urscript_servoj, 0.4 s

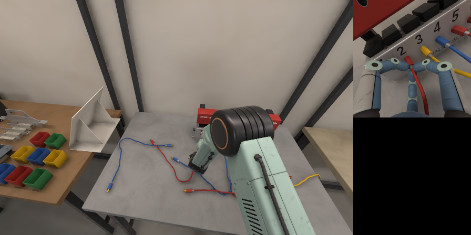R joints -22 50 110 -138 58 -48, 625 117 917, 90 -24 -37, -44 -49 -75, 8, tips 0 -17 131, 9 6 133, -6 5 132. Torso joints 304. Base. Camera 50 222 1565, 75 11 -66, 14 -99 0
servoj([-0.3897, 0.8724, 1.9252, -2.4036, 1.0170, -0.8381])
rq_move(241)
set_thumb([0.000, -0.017, 0.131])
set_index([0.009, 0.006, 0.133])
set_middle([-0.006, 0.005, 0.132])
set_torso([0.304])
set_base([0.000, 0.000, 0.0000])

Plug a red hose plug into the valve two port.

servoj([-0.3795, 0.8970, 1.8594, -2.3956, 0.9827, -0.8684])
rq_move(255)
set_thumb([0.000, -0.012, 0.130])
set_index([-0.001, -0.001, 0.128])
set_middle([0.003, -0.002, 0.128])
set_base([0.000, 0.000, 0.0001])
